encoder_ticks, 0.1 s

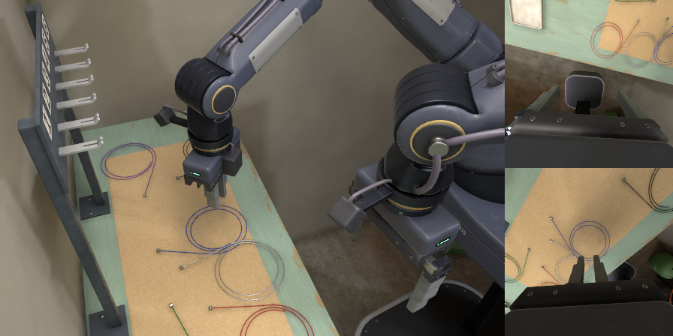R joints 28 44 31 80 -45 67 66, 543 -313 99, -1 0 -100, -77 -63 1, 17. L joints -39 38 -6 85 -14 69 41, 445 -21 214, 0 0 -100, 0 -100 0, 110. Torso joints 527. Camera 728 180 671, -33 -64 -69, -89 46 0
2368,2545,2395,2956,1536,2809,2800,17,1602,2481,1981,3018,1890,2831,2510,110,527

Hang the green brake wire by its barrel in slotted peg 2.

2290,2622,2355,2860,1538,2817,2925,17,1602,2481,1981,3018,1890,2832,2510,110,527
